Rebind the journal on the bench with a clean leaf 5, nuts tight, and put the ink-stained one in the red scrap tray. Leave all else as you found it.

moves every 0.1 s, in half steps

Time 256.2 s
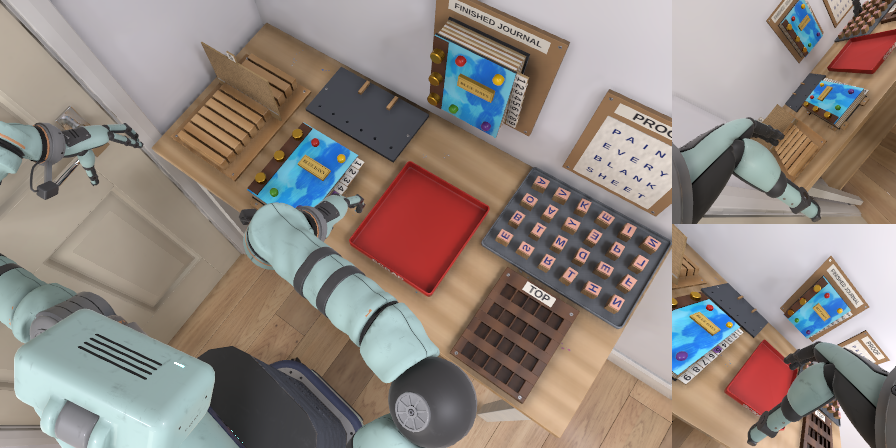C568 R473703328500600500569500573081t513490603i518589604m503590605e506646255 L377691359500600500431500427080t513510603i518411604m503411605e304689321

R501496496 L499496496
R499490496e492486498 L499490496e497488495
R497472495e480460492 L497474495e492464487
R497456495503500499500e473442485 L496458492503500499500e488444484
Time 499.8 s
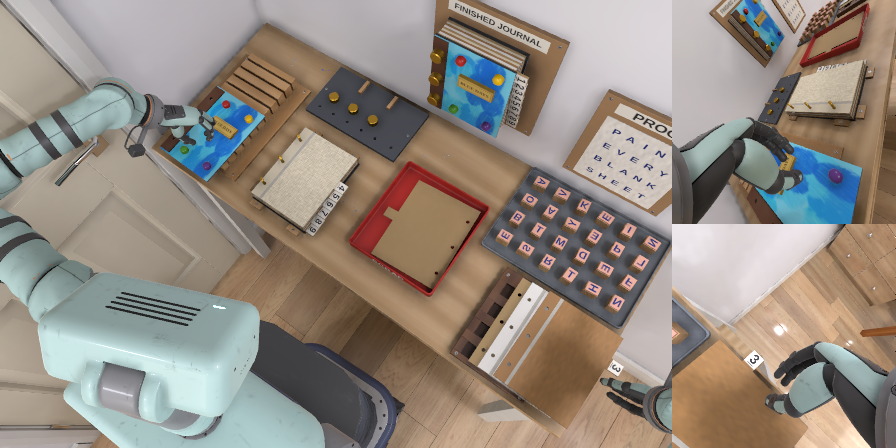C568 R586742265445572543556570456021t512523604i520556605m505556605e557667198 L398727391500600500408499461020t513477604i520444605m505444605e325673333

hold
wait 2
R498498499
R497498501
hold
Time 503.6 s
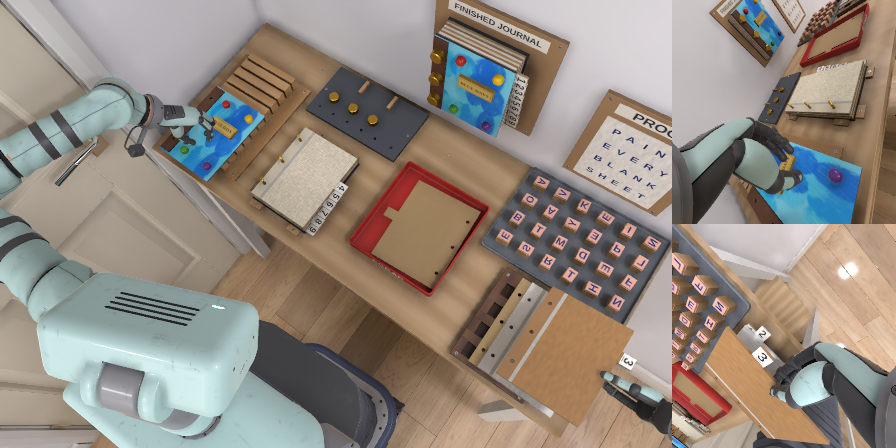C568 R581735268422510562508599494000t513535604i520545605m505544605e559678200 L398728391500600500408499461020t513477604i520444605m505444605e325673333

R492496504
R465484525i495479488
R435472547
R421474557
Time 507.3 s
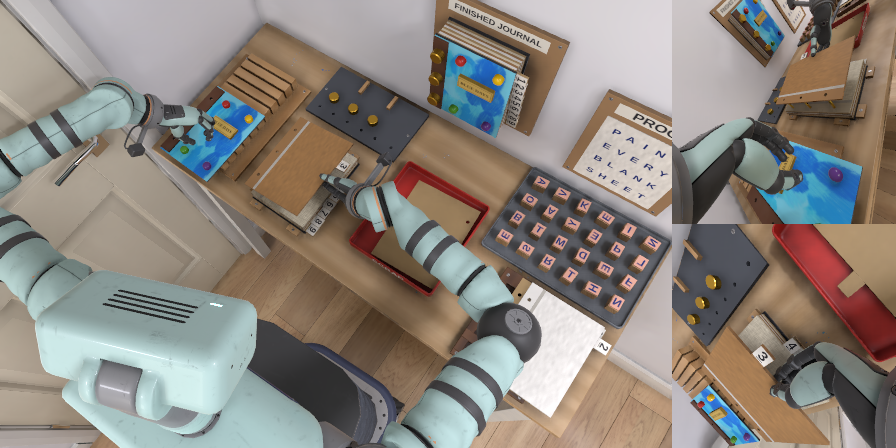C568 R464735367421509560512599500000t513535604i520545605m506544605e538700281 L398728391500600500408500461020t513477604i520444605m505444605e325672333

hold
hold
R497500497497502495500
R492504498497504489500
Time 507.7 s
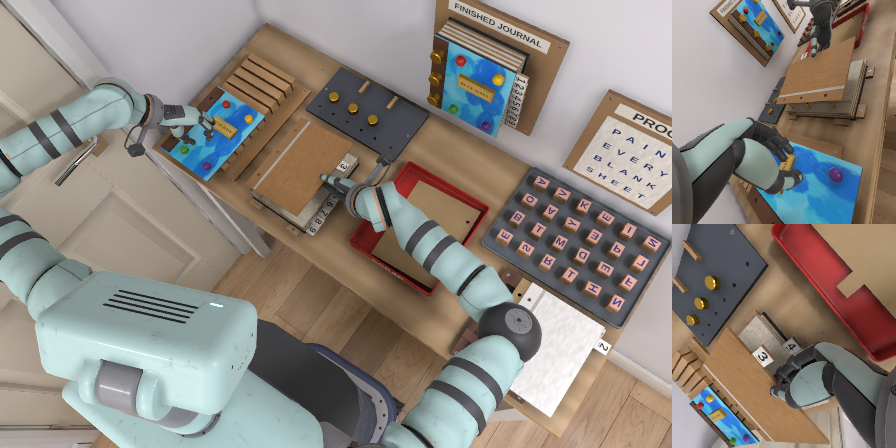C568 R464736367421511560513599499000t513535604i520545605m506544605e538700281 L398728391500600500408500461020t513477604i520444605m505444605e325672333

R494508498
R499508497499500497500
R501508496
R503506497
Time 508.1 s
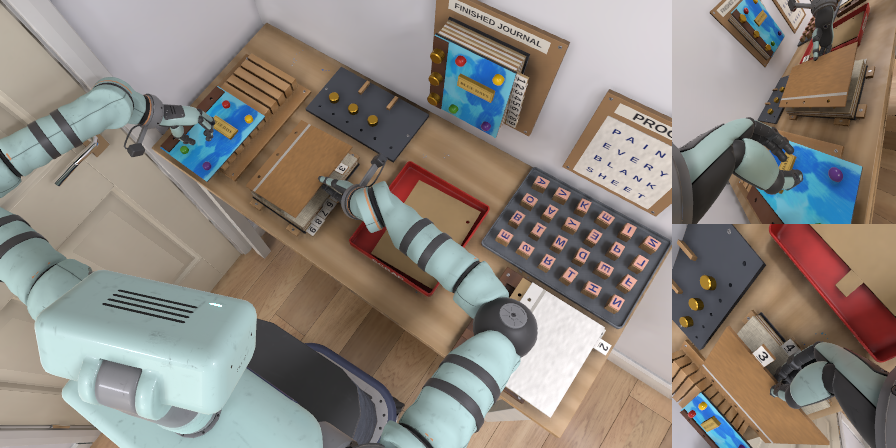C568 R463738367422515561517599498000t513535604i520545605m506544605e537699282 L398728391500600500408500461020t513477604i520444605m505444605e325672333

R504504495
R504502493
R506498494
R506498495
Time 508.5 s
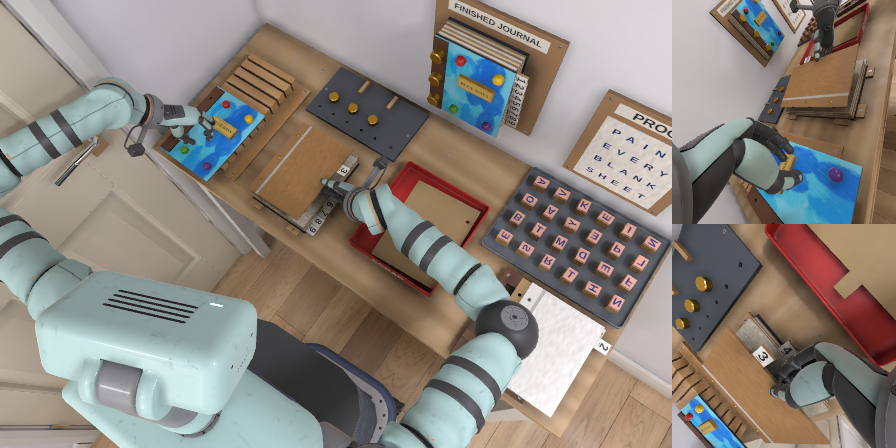C568 R464740366422515561517599498000t513535604i520545605m506544605e537700282 L398728391500600500408500461020t513477604i520444605m505444605e325672333

R501500496
R501502496
R499502497
R499504497
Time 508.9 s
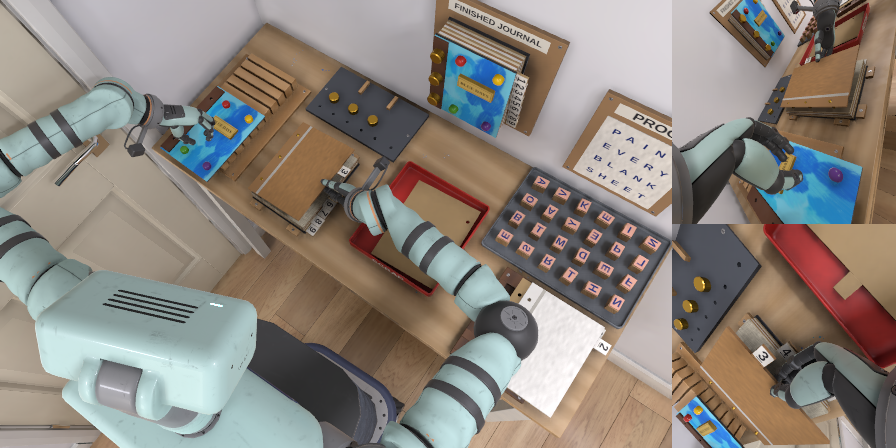C568 R464741366422515561517599498000t513535604i520545605m506544605e537701282 L398728391500600500408500461020t513477604i520444605m505444605e325672333

hold
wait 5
R499496497
hold
hold
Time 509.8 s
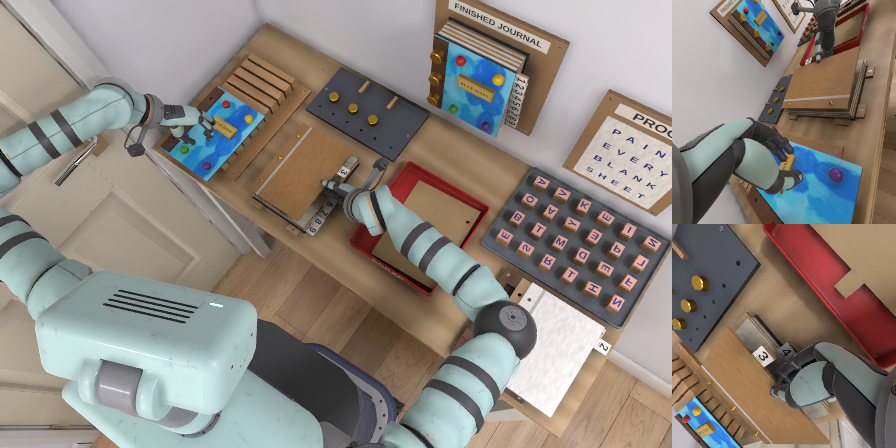C568 R463741367422515561517598498000t513535604i520545605m506544605e537701282 L398728391500600500408500461020t513477604i520444605m505444605e325672333

hold
R501500498499500497500
R499502497497500495500
R499500497495500496500t502529483i496484492m498484490
R498492499485500495500t500511496i499494498m499494497
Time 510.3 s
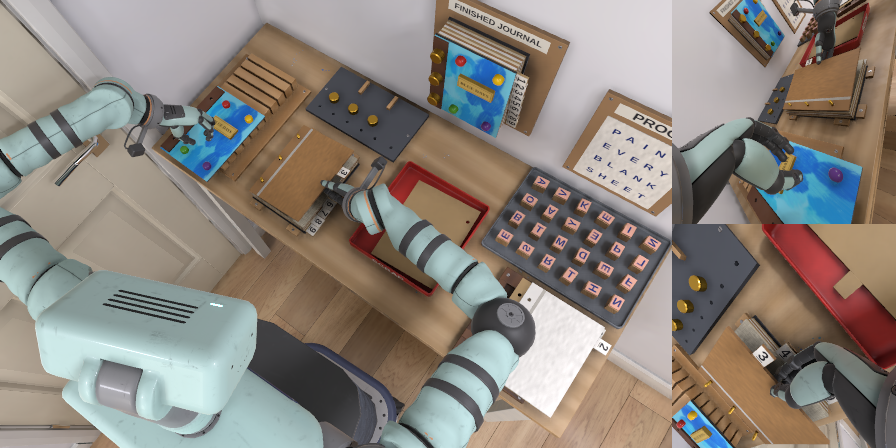C568 R463742367423518560519598495000t513535604i520545605m506544605e536700283 L398728391500600500408500461020t513477604i520444605m505444605e325672333

R497486503473502492500t500499500i500501500m500501500
R505486512473502485500t500499500m500501500
R512488523479500481500t500499500i500502500m500501500
R520490529483500480500t501499500i500502500m500502500
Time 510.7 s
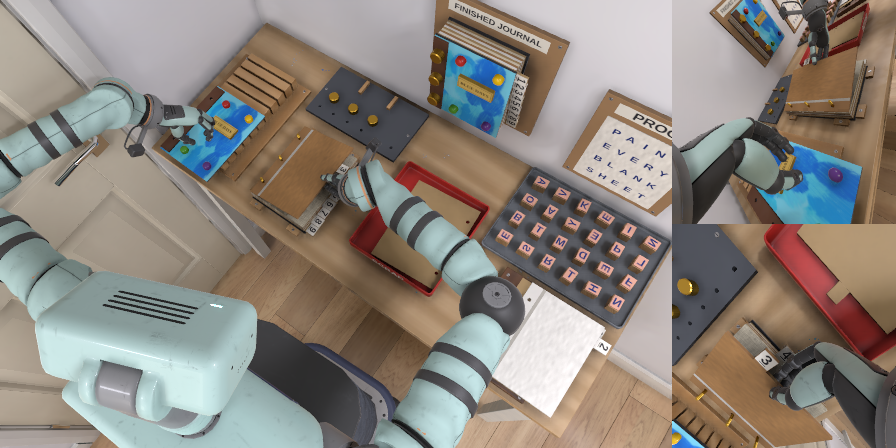C568 R464741370426537556529593478002t512532604i520547605m506547606e530691290 L398728391500600500408500461020t513477604i520444605m505444605e325672333

R526496531485500481500t501495500i500506500m500506499
R528500525487500481500t500491500i500509500m500510499
R528502517487500481500m500508499
R526506504486500479500m500504500
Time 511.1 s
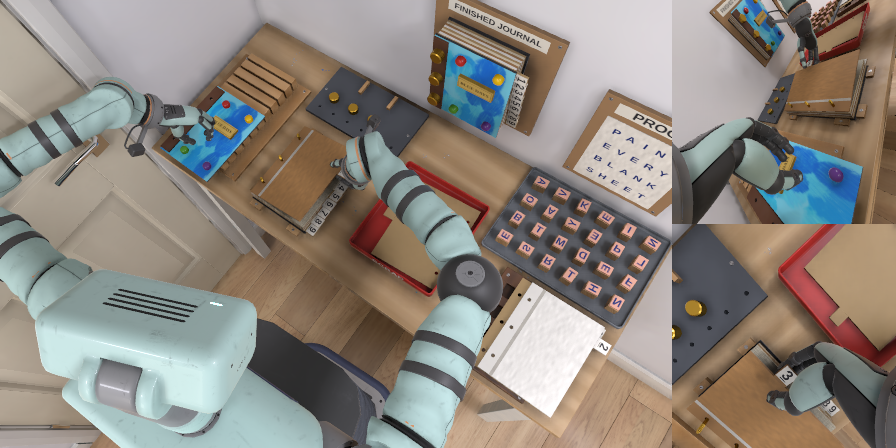C568 R470742376432553551542585468018t513525604i520555605m506555605e522684296 L398728391500600500408499461020t513477604i520444605m505444605e325672333

R521512492484502476500
R514520490482502476500m500499500
R509524490481500473500i500499500
R515512486484500478500
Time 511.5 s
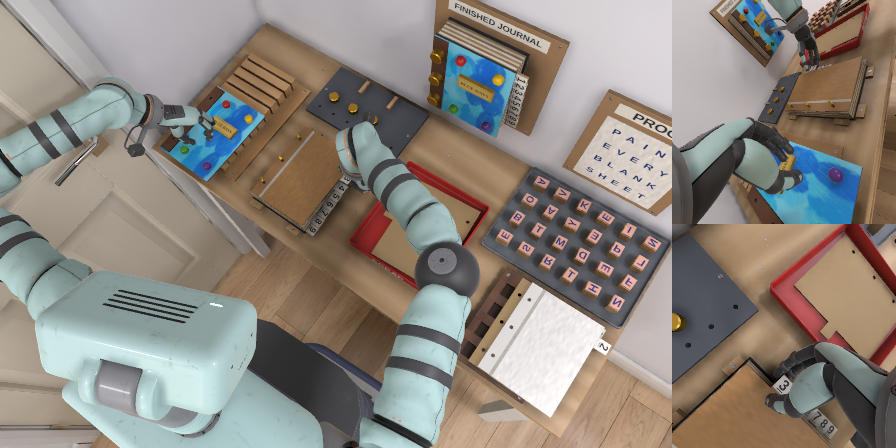C568 R474747374444571543557571457021t513523604i520556605m506556605e514681300 L398728391500600500408500461020t513477604i520444605m505444605e325672333

R522496482490500486500
R517494485494500492500
hold
hold
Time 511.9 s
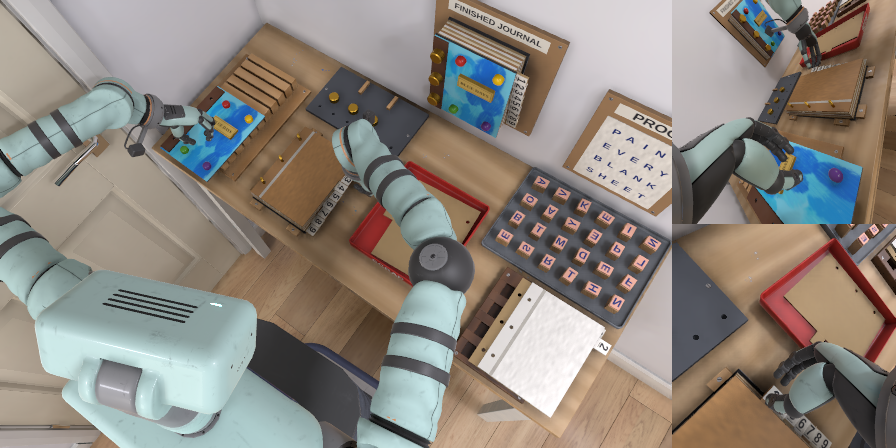C568 R478747372449577539561564454020t513523604i520556605m506556605e513679300 L398728391500600500408500461020t513477604i520444605m505444605e325672333

hold
hold
hold
R514458481
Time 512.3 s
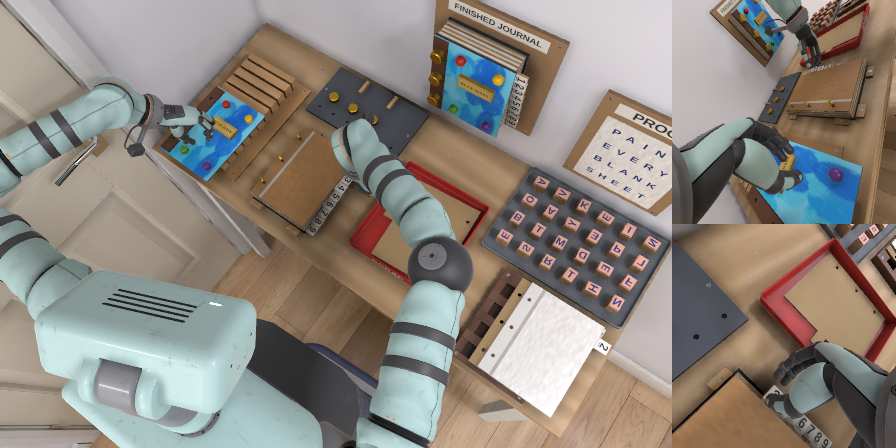C568 R477747372449577539561564454020t513523604i520556605m506556605e513679300 L398728391500600500408500461020t513477604i520444605m505444605e325672333

R528424463
R547434444
R560462429501500503500
R568478425
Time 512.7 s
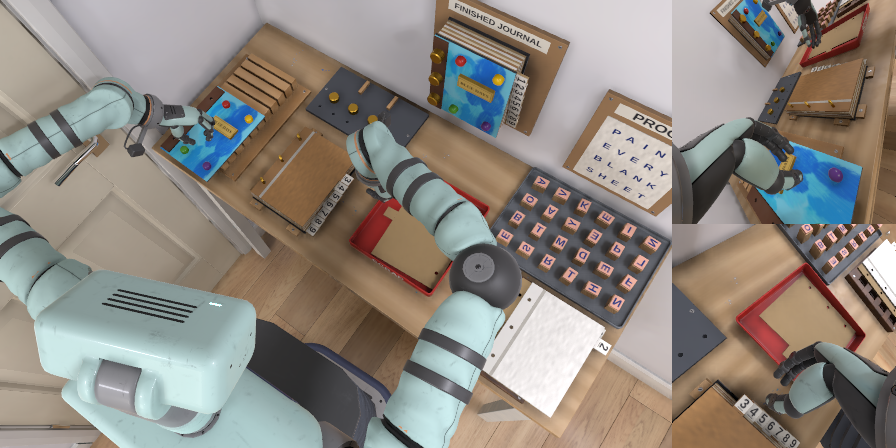C568 R487735361449576540561565454020t513523604i520556605m506556605e529669292 L398728391500600500408500461020t513477604i520444605m505444605e325672333

R568486423
R569490421
R569490421
R569492421
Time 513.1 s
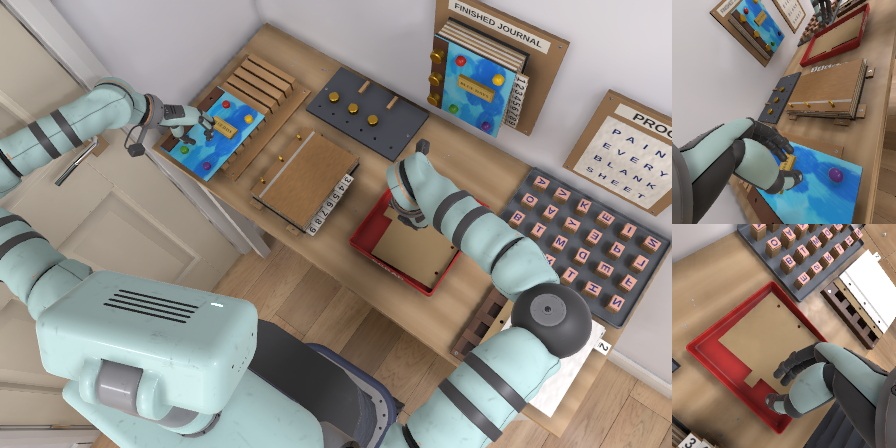C568 R502733345449576540561565455020t513523604i520556605m506556605e545665277 L398728391500600500408500461020t513477604i520444605m505444605e325673333

R569492421499500502500
R569494421
R569494421
R571494422
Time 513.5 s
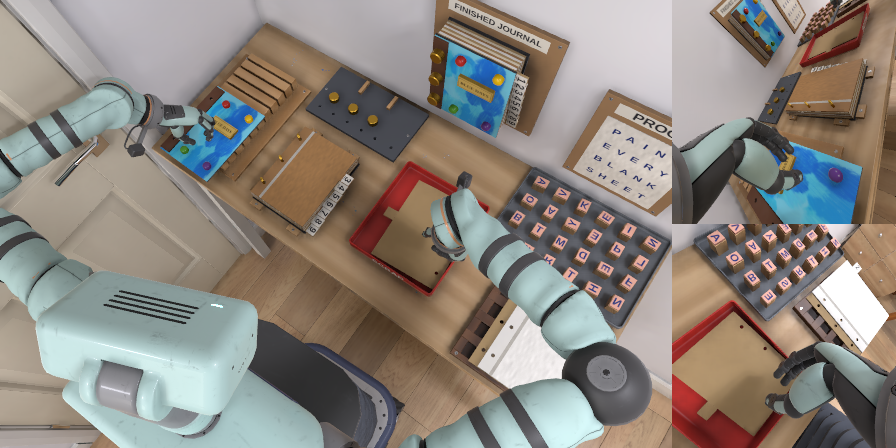C568 R517732329448575540560566455020t513523604i520556605m506556605e556662258 L398728391500600500408500461020t513477604i520444605m505444605e325673333

R571494422
R568496423
R568496423499500502500
R570496423
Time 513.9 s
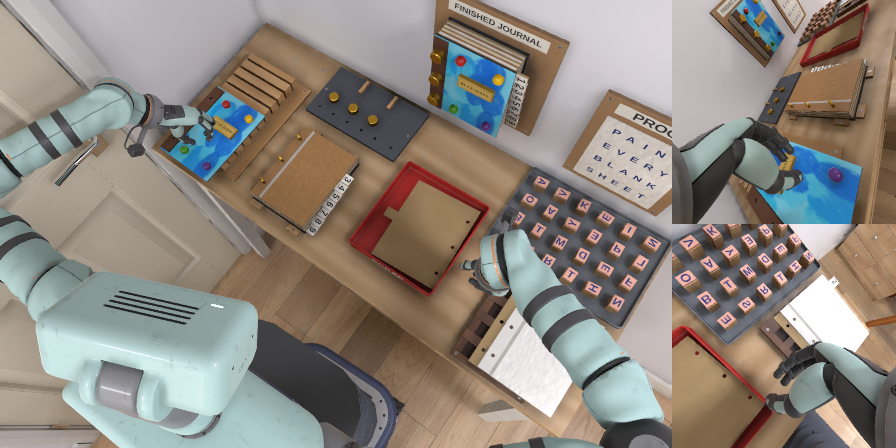C568 R533731312447575540560566455020t513523604i520556605m506556605e561660237 L398728391500600500408500461020t513477604i520444605m505444605e325673333

R570496425
R570496425500500500500
R570498425
R569498427500500500500
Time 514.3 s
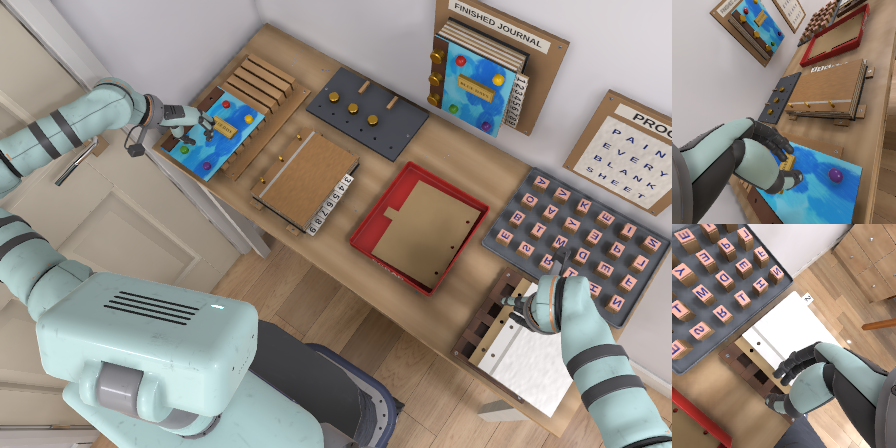C568 R549731296447574541559567455020t513523604i520556605m506556605e561659218 L398728391500600500408500461020t513477604i520444605m505444605e325673333

R571498428
R572504430500500500500
R571514434501500503500
R569530440
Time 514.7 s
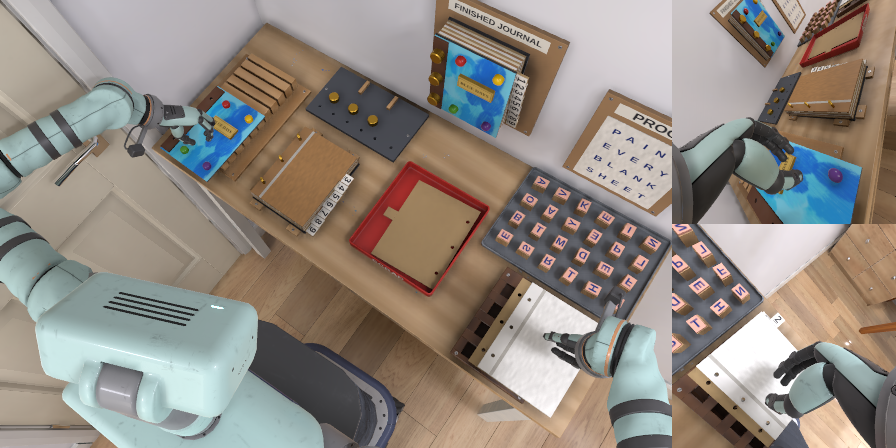C568 R565733281446573541558568455020t513523604i520556605m506556605e557658205 L398728391500600500408500461020t513477604i520444605m505444605e325673333

R567544446501500503500
R559544453
R547536464502500501500
R525520481
